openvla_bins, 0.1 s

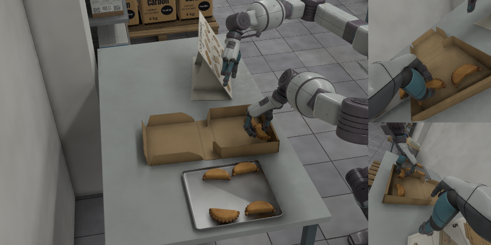R 199 -194 2006, -5 91 42, -39 37 -84, 67, tips 21 -1 153, 22 118 154, 9 54 93. L 296 31 1833, 5 81 59, 99 -11 6, 19, tips 21 -37 154, 30 -76 155, 5 -77 155. Base. Camera 1195, -5 -80 -60

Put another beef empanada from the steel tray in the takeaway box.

128 128 128 128 128 128 144 128 128 128 128 128 128 128 128 128 128 133 132 128 128 128 7 128 128 128 128 128 128 128 128 128 128 128 128
